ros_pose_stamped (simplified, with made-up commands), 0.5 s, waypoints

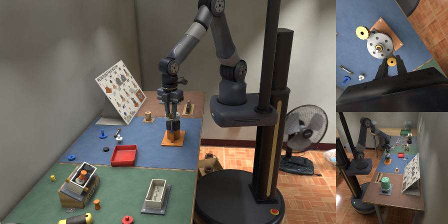R 396 256 150, 0 0 -100, -82 58 0, 24. Base. Camera 409 1403 668, 0 -92 -40, -100 2 -5
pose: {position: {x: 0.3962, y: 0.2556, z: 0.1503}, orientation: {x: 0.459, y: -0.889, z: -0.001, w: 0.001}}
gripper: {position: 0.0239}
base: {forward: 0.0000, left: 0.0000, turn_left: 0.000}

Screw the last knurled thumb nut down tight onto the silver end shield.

pose: {position: {x: 0.3962, y: 0.2544, z: 0.1507}, orientation: {x: 0.503, y: -0.864, z: 0.004, w: -0.001}}
gripper: {position: 0.0389}
base: {forward: -0.0001, left: 0.0000, turn_left: 0.000}
